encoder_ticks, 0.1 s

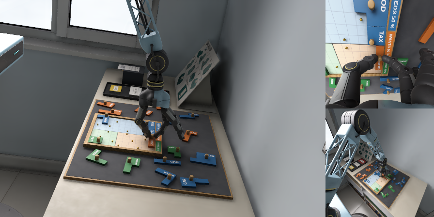R joints -17 47 -11 108 10 21 1, 704 81 56, 8 -6 -99, 100 0 8, 8, tips 0 -16 176, 30 110 168, 0 15 179, -30 110 168. Torso joints 579. Base. Camera 622 -1199 706, 8 92 -39, 99 -2 15
1851,2585,1928,3278,2157,2292,2064,8,0,-16,176,30,110,168,0,15,179,-30,110,168,579,0,0,2048

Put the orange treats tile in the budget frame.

1851,2587,1928,3277,2157,2291,2065,9,0,-17,176,30,110,168,0,15,178,-30,109,168,579,0,0,2048
